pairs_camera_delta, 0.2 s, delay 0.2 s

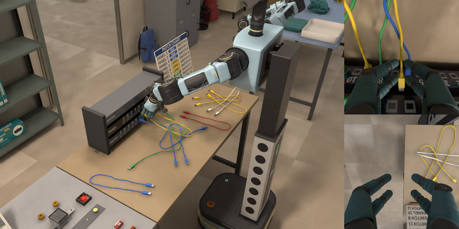R 425 -371 2180, 0 81 59, -53 50 -69, 37, tips 19 -27 131, 19 27 131, -19 27 131, -19 -27 131. L -136 11 1909, -30 66 69, -49 51 -71, 8, tips 18 12 131, 19 -13 131, -19 -14 132, -19 14 131. Base. Camera 1219, 0 -81 -59

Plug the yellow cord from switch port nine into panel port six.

R: position x=+0 y=+0 z=+0 grip=+1 thumb thumb_x=+0 thumb_y=+0 thumb_z=+0 index index_x=+0 index_y=+0 index_z=+0 middle middle_x=+0 middle_y=+0 middle_z=+0 ring ring_x=+0 ring_y=+0 ring_z=+0 | L: position x=+0 y=+0 z=+0 grip=-8 thumb thumb_x=+0 thumb_y=-8 thumb_z=+0 index index_x=+0 index_y=+8 index_z=+0 middle middle_x=+0 middle_y=+0 middle_z=-1 ring ring_x=+0 ring_y=+1 ring_z=+0 | base forward=+0 left=+0 turn_left=+0.0
